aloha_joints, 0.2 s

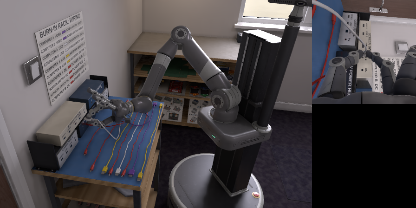R joints 73 51 57 128 -24 -61 -4, 708 -101 104, 98 21 3, -3 0 100, 2, tips 0 -14 175, 30 124 158, 0 12 178, -30 126 155. Torso joints 534. Base. Camera 811 856 756, -34 -78 -52, -92 38 3
[1.270, 0.883, 0.998, 2.236, -0.425, -1.061, -0.068, 0.01, 0.000, -0.014, 0.175, 0.030, 0.124, 0.158, 0.000, 0.012, 0.178, -0.030, 0.126, 0.155, 0.534, 0.000, 0.000, 0.000]

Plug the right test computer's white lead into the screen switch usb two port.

[1.262, 0.944, 0.989, 2.201, -0.462, -1.098, -0.055, 0.00, 0.000, 0.020, 0.154, 0.030, 0.126, 0.155, 0.000, -0.040, 0.139, -0.030, 0.127, 0.156, 0.534, 0.000, 0.000, 0.000]
